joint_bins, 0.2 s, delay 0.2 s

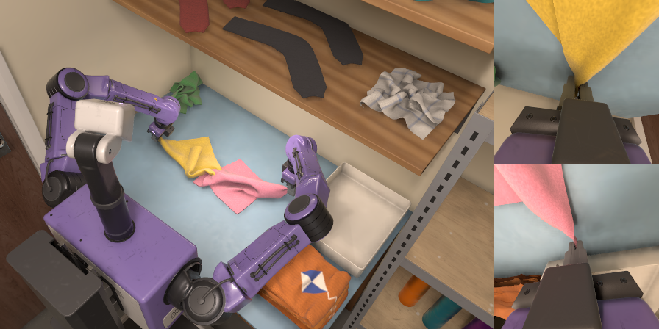R joints 115 20 47 73 -32 -80 -27, 598 -152 57, 0 0 -100, 100 -5 0, 2. L joints 132 41 21 101 -62 -78 -18, 510 402 26, 2 42 -91, -99 -11 -7, 12. Torso joints 641. Base. Camera -197 -507 1189, 53 37 -76, 61 -79 4

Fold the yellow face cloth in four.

128 128 128 128 128 128 128 5 133 131 128 129 132 127 129 101 128 128 128 128
